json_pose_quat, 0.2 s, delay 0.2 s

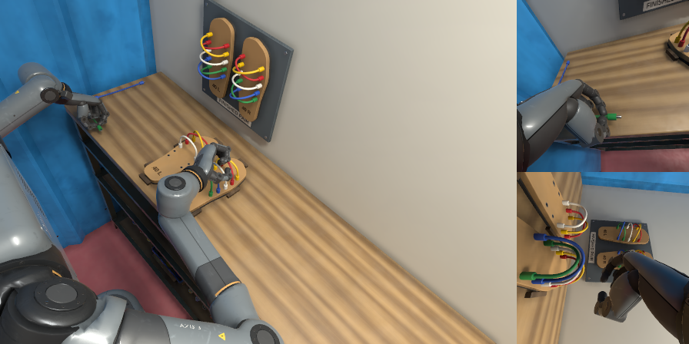R 552 -5 137, 84 -22 -50, 41 86 31, 8, tips 17 29 107, 26 64 109, 6 44 75, -13 41 67. L 361 437 23, 2 -35 -94, -91 -40 13, 0, tips 18 -37 108, 24 -50 109, 6 -44 64, -13 -42 57. Base. Camera 166 -424 779, 51 42 -75, 75 -65 15
{"right": {"position": [0.552, -0.005, 0.137], "rotation": [0.500, 0.264, 0.824, 0.027], "gripper": 0.008, "thumb": [0.017, 0.029, 0.107], "index": [0.026, 0.064, 0.109], "middle": [0.006, 0.044, 0.075], "ring": [-0.013, 0.041, 0.067]}, "left": {"position": [0.361, 0.437, 0.023], "rotation": [0.144, 0.831, -0.528, 0.102], "gripper": 0.000, "thumb": [0.018, -0.037, 0.108], "index": [0.024, -0.050, 0.109], "middle": [0.006, -0.044, 0.064], "ring": [-0.013, -0.042, 0.057]}, "base": [0.000, 0.000, 0.000]}

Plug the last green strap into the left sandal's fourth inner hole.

{"right": {"index": [0.025, 0.064, 0.109], "ring": [-0.013, 0.040, 0.067]}, "left": {"position": [0.370, 0.438, 0.039], "rotation": [0.120, 0.801, -0.577, 0.105], "thumb": [0.019, -0.051, 0.100], "index": [0.023, -0.038, 0.100], "middle": [0.006, -0.045, 0.063], "ring": [-0.013, -0.042, 0.056]}}
